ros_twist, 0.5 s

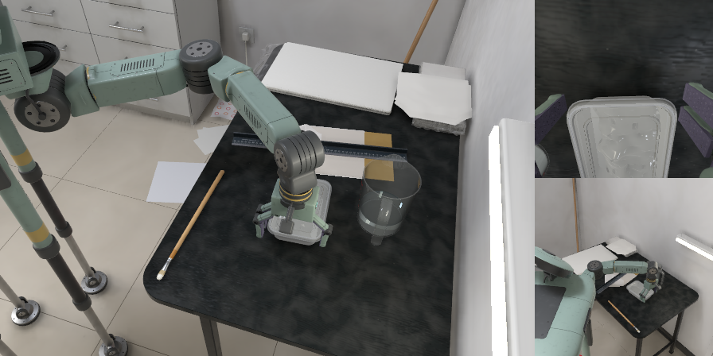R 603 -468 38, 0 0 -100, -74 67 0, 120. Camera 296 -942 828, 31 60 -73, 89 -46 1

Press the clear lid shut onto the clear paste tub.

twist: {linear: {x: 0.019, y: 0.020, z: 0.055}, angular: {x: 0.00, y: 0.00, z: 0.00}}
gripper: {position: 0.079}
